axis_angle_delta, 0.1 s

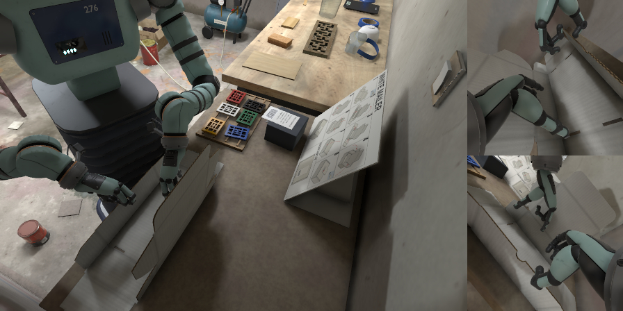R 407 -129 87, 23 15 -96, 79 55 27, 20, tips 14 16 91, 14 61 92, 5 36 62. L 448 -6 86, 14 6 -99, -65 76 -5, 58, tips 15 9 104, 13 -88 104, 5 -37 63. Base. Camera 819 -175 665, -47 47 -75, 66 75 6

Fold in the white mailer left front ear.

right position: 2.8 1.0 0.3; rotation: -0.57 0.71 0.41 8.7; gripper: 1.9; thumb: 0.0 0.0 0.0; index: 0.0 -0.1 0.0; middle: 0.0 0.0 0.0
left position: -2.8 3.6 0.9; rotation: -0.37 0.89 0.26 4.1; gripper: 6.0; thumb: -0.2 0.2 -0.1; index: 0.0 0.0 0.0; middle: 0.0 0.0 -0.1
base: 0.0 0.0 0.0
